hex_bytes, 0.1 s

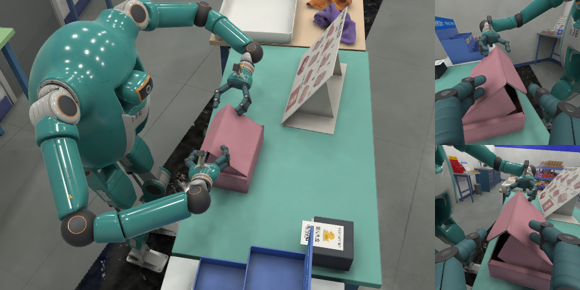R -87 989 848, 10 30 95, 99 -12 -7, 72, tips 0 -45 146, 12 44 147, -12 45 146. L -28 989 1049, -42 29 -86, -88 12 47, 73, tips 0 45 145, 12 -44 147, -12 -47 146. Base. Camera 1139, -5 75 66, 100 6 0

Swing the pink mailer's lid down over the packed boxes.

80E8008207527A783488780084F7F98007CB7FA8007C580080D7FD81E8B27A17CF8928007B77F980083A7FA80083B800800800800
